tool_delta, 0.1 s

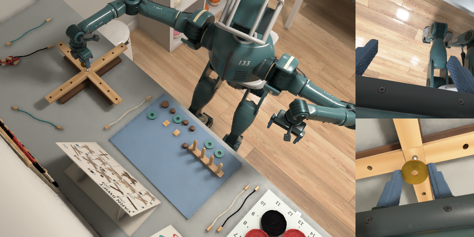R -402 1425 1005, -1 100 -1, 70 0 -72, 41. L 472 1340 610, 0 100 1, -82 0 57, 110. Base. Camera 2370, 3 89 45, 100 -3 0

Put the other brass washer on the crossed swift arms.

R499500520501500500490 L500500500 B500500500
